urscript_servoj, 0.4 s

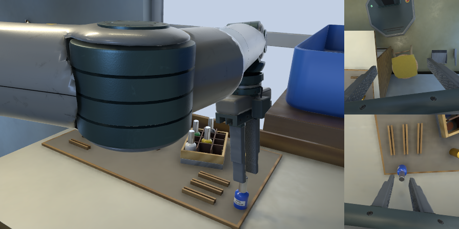R joints 101 90 -100 89 -98 93 -69, 431 -745 96, -6 -14 -99, 93 -37 0, 38. L joints 115 26 -74 128 -55 96 -72, 354 72 325, 0 0 -100, 0 100 0, 128. Torso joints 616. Base. Camera -109 -792 419, 87 34 -36, 38 -92 3
servoj([1.7580, 1.5623, -1.7504, 1.5452, -1.7156, 1.6290, -1.2092]) # right
rq_move(179) # right
servoj([2.0155, 0.4562, -1.2830, 2.2380, -0.9551, 1.6755, -1.2650]) # left
rq_move(0) # left
set_torso([0.616])
set_base([0.000, 0.000, 0.0000])

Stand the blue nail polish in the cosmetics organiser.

servoj([1.7119, 1.5633, -1.7732, 1.5511, -1.7144, 1.5617, -1.1943]) # right
set_base([0.000, 0.000, 0.0004])
